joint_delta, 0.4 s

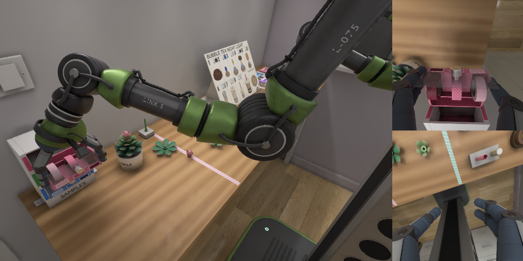R joints -4 -29 138 38 -99 118, 257 -142 985, -11 -1 -99, -22 -97 4, 62, tips 0 -40 145, 12 39 147, -12 39 147. L joints 30 14 94 -27 -77 -122, 527 521 976, 18 -2 -98, 8 100 0, 112, tips 0 63 147, 12 -66 148, -12 -65 148. Torso joints 743. Base. Camera 82 632 1354, 49 -65 -58, -78 -63 4

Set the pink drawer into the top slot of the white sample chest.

R500500500500500500501t500500500i500500500m500500500 L488525463485501517485t500466502i500530503m500529502 B500500500
